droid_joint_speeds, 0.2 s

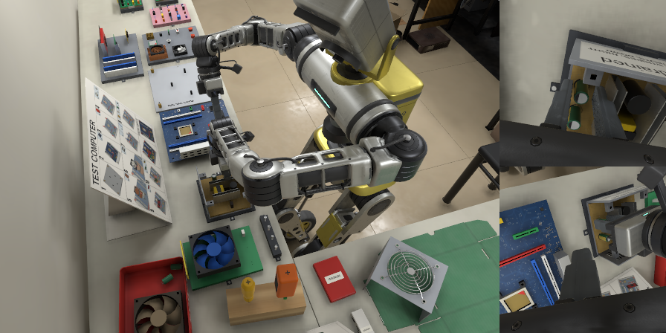R joints 1 65 6 131 -84 90 -133, 311 -243 170, 5 50 -87, 9 86 50, 0. L joints 87 -9 -111 84 89 -69 88, 340 -114 40, 0 0 -100, 11 99 0, 24. Torso joints 422. Base. Camera 539 559 996, -23 -56 -80, -92 39 -1

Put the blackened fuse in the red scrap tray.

[0.00, 0.00, 0.00, 0.00, 0.00, 0.00, 0.00, 1.00, 0.11, 0.01, 0.03, 0.06, 0.09, -0.02, 0.01, 0.78, -0.001, 0.000, 0.000, 0.00]
